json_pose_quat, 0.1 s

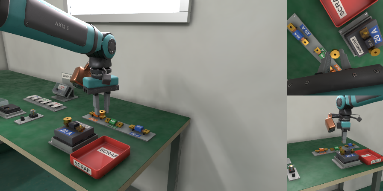R 735 -84 94, 0 0 -100, -79 62 1, 25. Camera 163 -385 359, 92 24 -31, 27 -96 4
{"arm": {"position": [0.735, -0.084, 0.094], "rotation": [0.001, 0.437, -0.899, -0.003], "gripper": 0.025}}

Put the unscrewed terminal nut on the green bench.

{"arm": {"position": [0.744, -0.086, 0.068], "rotation": [-0.001, 0.198, -0.980, 0.001], "gripper": 0.000}}
